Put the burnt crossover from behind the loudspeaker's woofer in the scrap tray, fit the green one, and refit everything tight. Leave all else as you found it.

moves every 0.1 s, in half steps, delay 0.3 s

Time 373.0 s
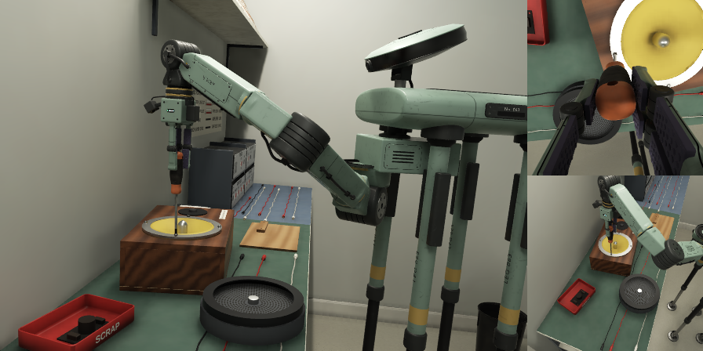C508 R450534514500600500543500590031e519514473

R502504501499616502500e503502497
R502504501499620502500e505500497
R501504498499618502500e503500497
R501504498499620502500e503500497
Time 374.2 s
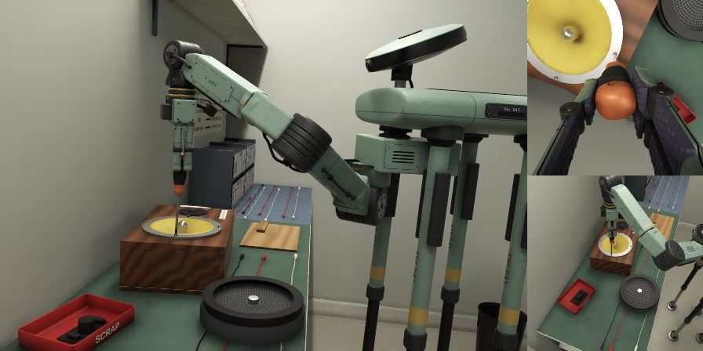C508 R452534513500600500520500402031e520514473

hold
hold
R498496501500500500500e505490503
R498490501500492500500e509482506
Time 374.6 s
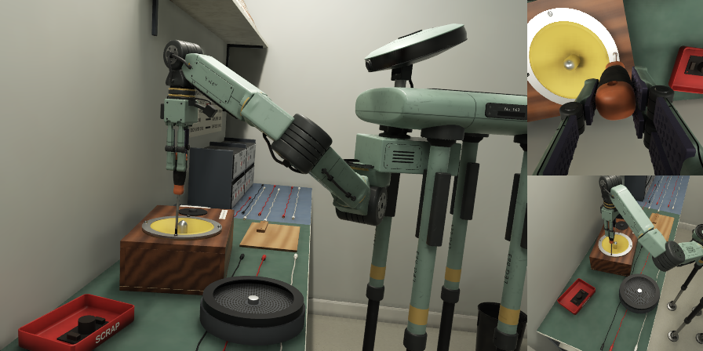C508 R452534513500600500479500402031e520515472

R499488504499452502500e514472508
R501494504499410502500e521468508
R501498504500384500500
R499500504502378501500
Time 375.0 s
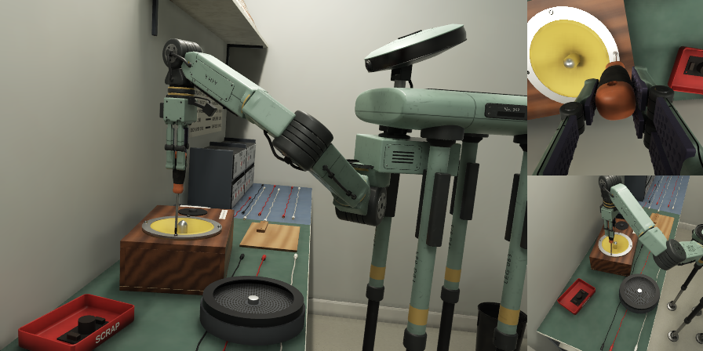C508 R451532513500600500491500400031e522512473

R497498503500376500500e510482509
R496498501500378500500e499496504
R496500501500378500500e495502503
R496500501500380500500e494504500
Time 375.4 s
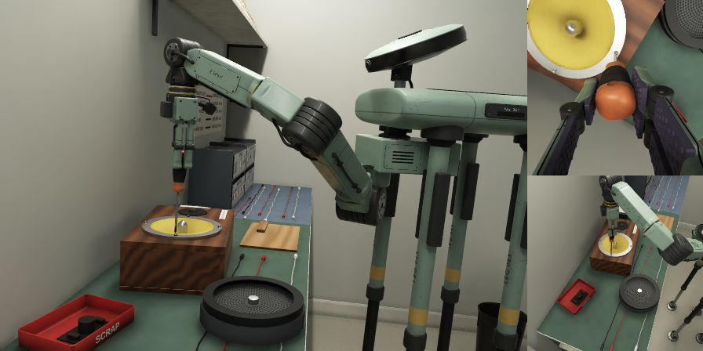C508 R451532514500600500567500426031e525506475

R496500501500378500500e496504501
R496500499500380500500e498498501
R497500497500380500500e498502499
R497500497499378502500e502498501
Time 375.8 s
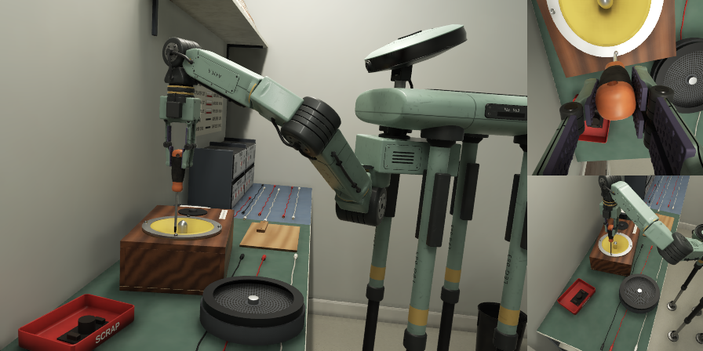C508 R450532514500600500600500502031e524506476

R497500497500380500500e498502501
R499500496500380500500e503494503
R499500496500380500500e502498501
R501500496500378500500e504496501
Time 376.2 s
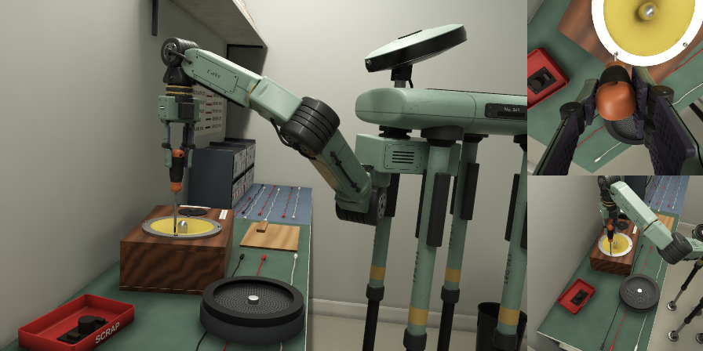C508 R450532514500600500571501570031e524506476

R501500496500380500500e501500498
R501500496500380500500e501502498
R503500497500380500500e504498499
R505500497500376500500e503502497
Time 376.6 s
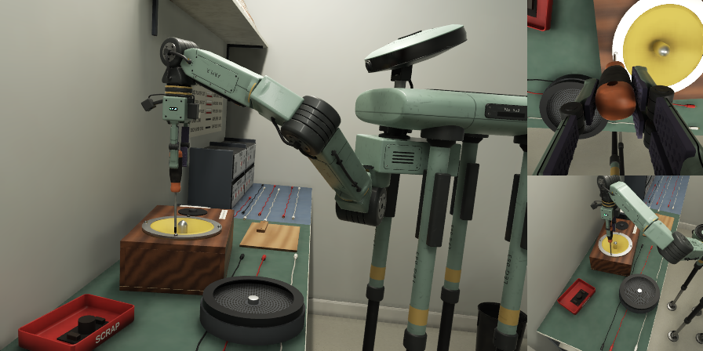C508 R450532513500600500483500599031e525505476

R504498499500380500500e505498497
R504500499500386500500e499504496
R502506499500426500500
R500512500500478500500
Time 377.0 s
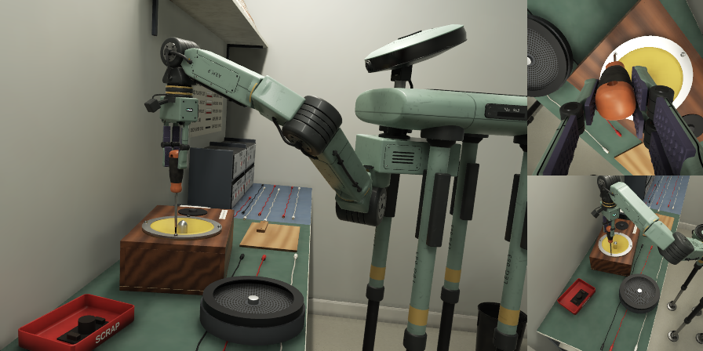C508 R450532512500600500421500561031e525506476

R498510499500542500500
R498506501500592500500
R496504501500616500500
R496504501500624500500
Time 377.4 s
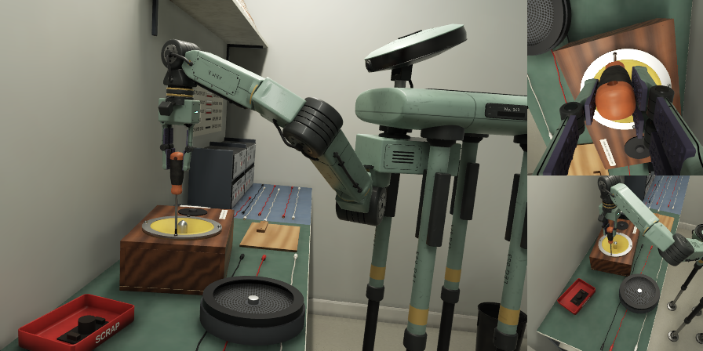C508 R451534512500600500406500533031e525507474

R498504501500622500500e480526497
R498504501500622500500e490514499
R499504504498624499500e494506500
R499504502498624499500e496504501
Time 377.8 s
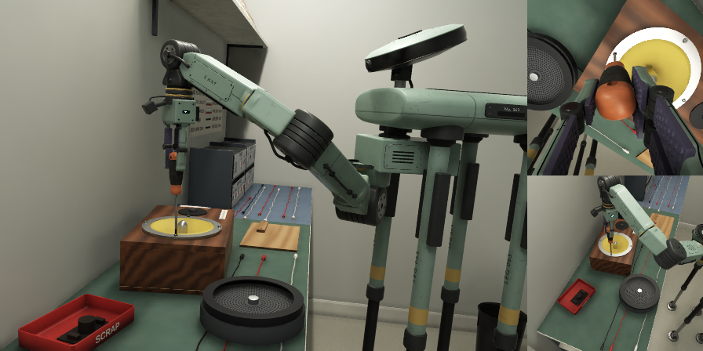C508 R450534513500600500460500592031e520514473

R499504502498624499500e500502500
R500504500500624500500e500502500
R499504502498622501500e501500498
R499504502498624501500e501502498
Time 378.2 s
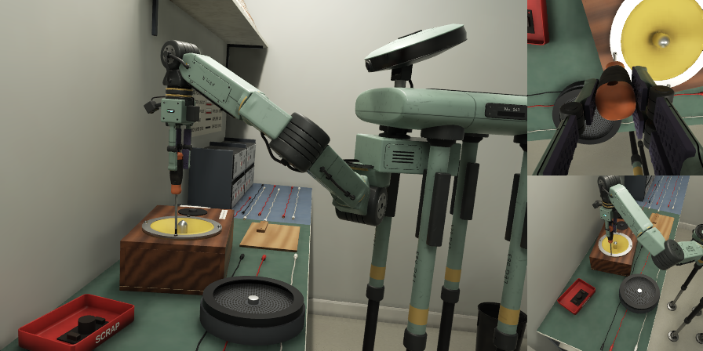C508 R450534514500600500544500590031e519514473

R500504500498624501500e502502499
R500504500499622502500e505502497
R502504499499624502500e505500495
R502504501499624502500e505500495
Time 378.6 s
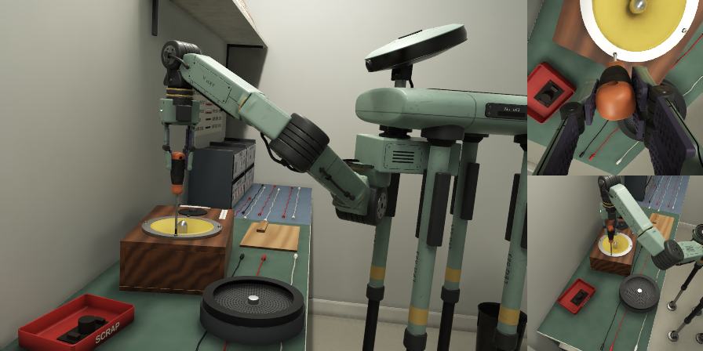C508 R450534514501600500596499526031e519515473

R501504498499622502500e503502495
R501504498499624502500e503502497
R501504498499626502500e505502495
R501504498501626502500e505502495
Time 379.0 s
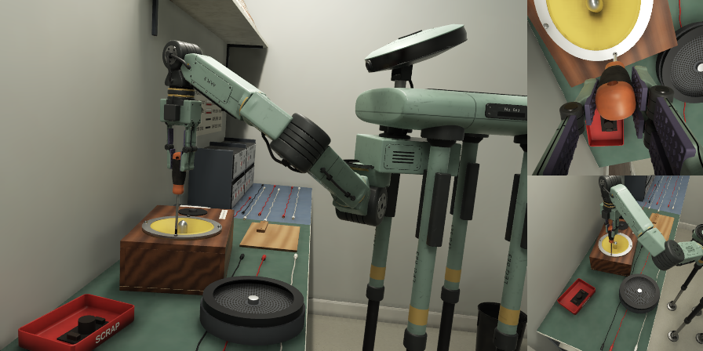C508 R451534514501600500583500445031e519515473

R499504498502622501500e505502495
R499504498502614501500e503502497
R498504499500576500500
hold
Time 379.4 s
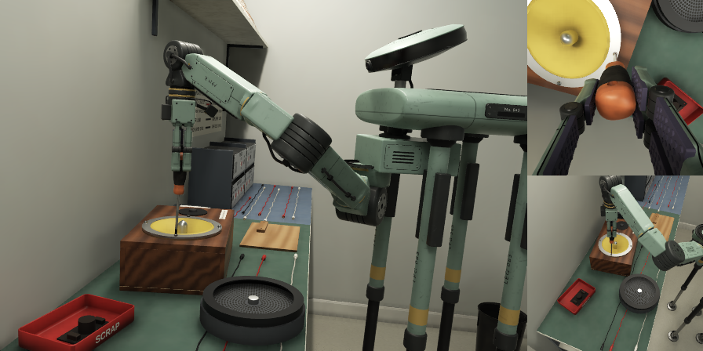C508 R452534513501600500512500401031e520515473

R498504501502506501500
hold
R500502500
R499496502e506492500
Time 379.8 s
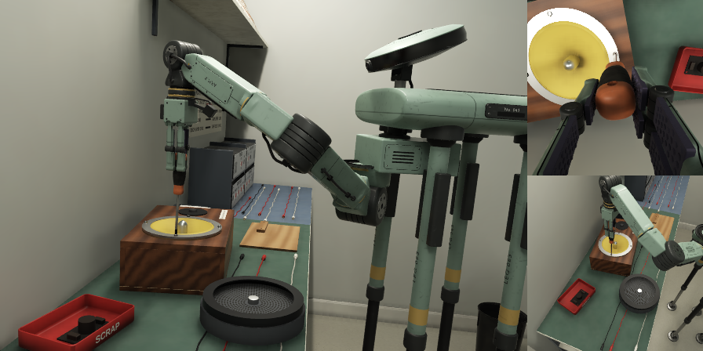C508 R452534513501600500479500402031e520515473

R499490502502494501500e509484505
R499488502499454502500e514474508
R499494502499408502500e521468508
R499498502500384500500
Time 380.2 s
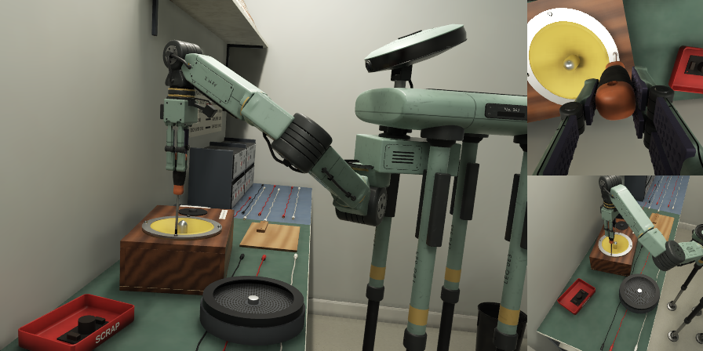C508 R452533513500600500480500402031e521513473

R499500504502382501500
R497500503500380500500e509482506
R498498501500376500500e499496504
R496500501500380500500e499498504
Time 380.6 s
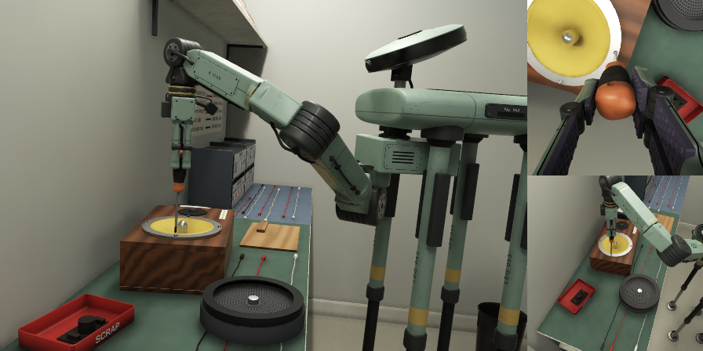C508 R451532514500600500540500408031e524508474

R496500501500380500500e498502501
R496498501500380500500e494504500
R496500499500382500500e496502501
R496500499500380500500e496504501
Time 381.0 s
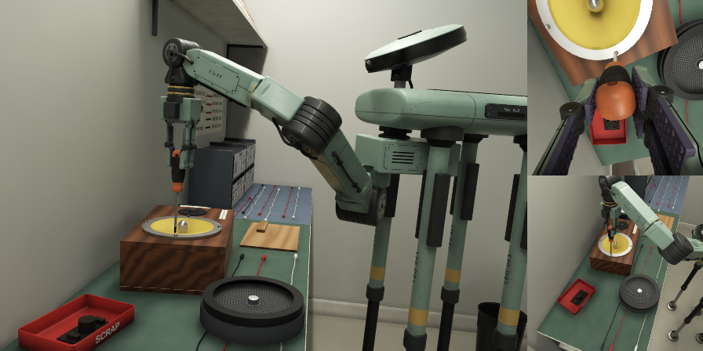C508 R451532514500600500598500482031e525506476

R498500499500380500500e501496502
R499500498500378500500e502498501
R497500495500380500500e506492502
R499500496500378500500e500502500
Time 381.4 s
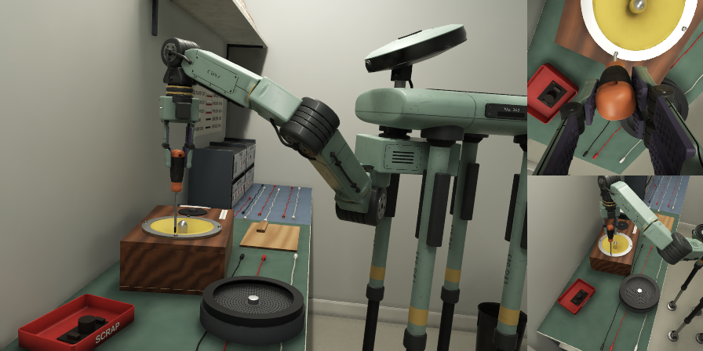C508 R450532514500600500579500562031e524506476

R499500496500380500500e500500500
R501500496500376500500e501502498
R501498496500378500500e501500498
R503500497500380500500e504498499
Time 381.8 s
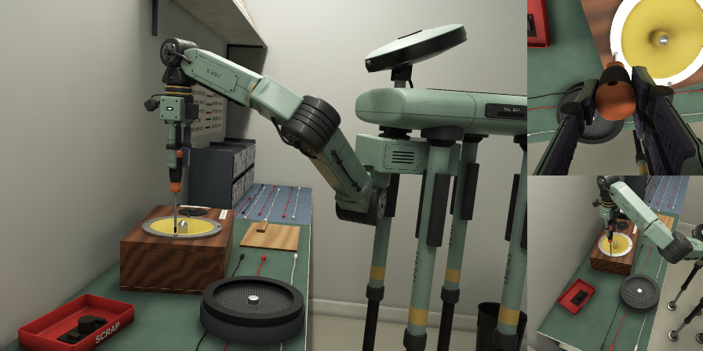C508 R450533513500600500505500600031e524506476

R503500497500378500500e501502498
R505500497498378499500e504498499
R504500499500388500500e501504496
R502506499500428500500
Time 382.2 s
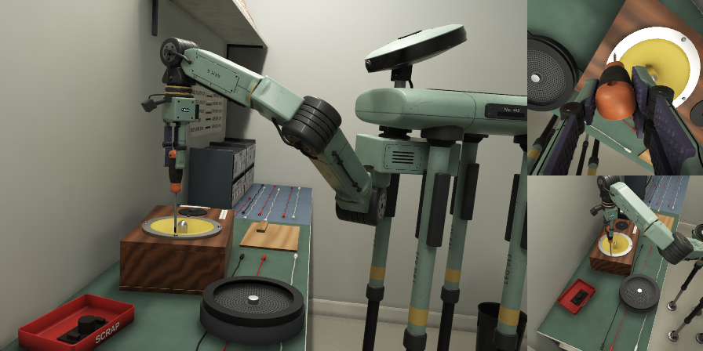C508 R450532512500600500427500569031e525506476

R500512500500476500500
R498510499501542498500
R498504501500590500500
R498504501500616500500
